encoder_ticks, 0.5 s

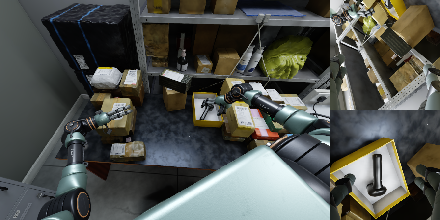R joints -11 64 89 -105 57 135, 469 -523 932, 38 15 -91, 69 61 38, 102, tips 0 -60 146, 12 59 147, -12 59 147. L joints 29 -5 58 -97 77 39, 608 -41 1042, 17 -98 -6, 74 17 -65, 126, tips 0 75 146, 12 -74 146, -12 -74 146. Torso joints 815. Camera 121 -36 1571, 57 -28 -77, -44 -90 0
1921,2782,3065,855,2693,3589,102,0,-60,146,12,59,147,-12,59,147,2383,1988,2706,941,2927,2488,126,0,75,146,12,-74,146,-12,-74,146,815

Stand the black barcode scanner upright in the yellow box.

1866,2848,3107,902,2647,3625,110,0,-64,146,12,63,147,-12,63,146,2383,1988,2707,940,2926,2488,126,0,75,146,12,-74,147,-12,-73,146,814
